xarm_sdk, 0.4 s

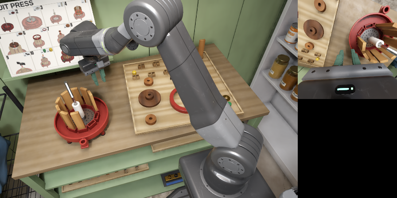R 537 353 211, 0 0 -100, -37 93 0, 24. Base. Camera -163 300 833, 64 -14 -75, -27 -96 -5
arm.set_servo_cartesian([537.0, 353.3, 211.5, -179.9, 0.0, -158.4])
arm.set_gripper_position(184)
base.move(0.0, 0.0, 0.0)

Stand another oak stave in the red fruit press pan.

arm.set_servo_cartesian([589.1, 244.1, 212.8, -180.1, -0.1, -145.0])
arm.set_gripper_position(215)
